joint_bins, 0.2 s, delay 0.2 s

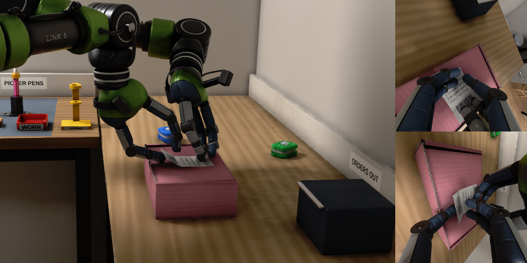R joints -44 -8 100 -1 -91 45, 419 5 88, 67 -2 -74, 74 -2 67, 16, tips 0 -17 145, 12 16 147, -12 16 147. L joints -9 5 78 64 -93 54, 483 -6 88, 17 -50 -85, -56 -76 33, 5, tips 0 11 146, 12 -10 146, -12 -12 147. Torso joints 808. Base. Camera 275 -1004 410, 19 94 -27, 98 -18 4

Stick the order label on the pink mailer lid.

126 127 129 128 128 130 32 128 128 128 128 128 128 128 128 128 128 128 128 128 128 128 30 128 128 128 128 128 128 128 129 128 128 128 128 128
